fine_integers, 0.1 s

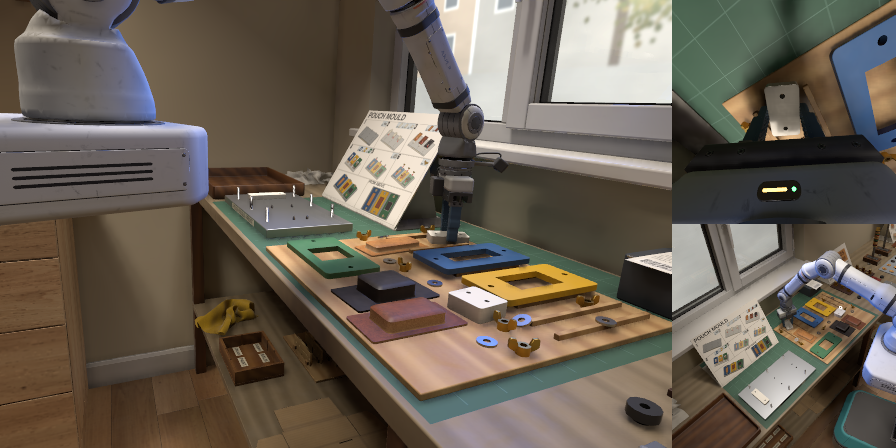R 695 -94 30, 0 0 -100, -64 -77 0, 43. Base. Camera -95 -633 270, 64 73 -24, 76 -65 5
69519,-9436,2969,29522,-10717,1,4291,0,0,0

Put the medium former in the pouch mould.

69481,-9384,3760,29526,-10721,21,3295,2,1,-5
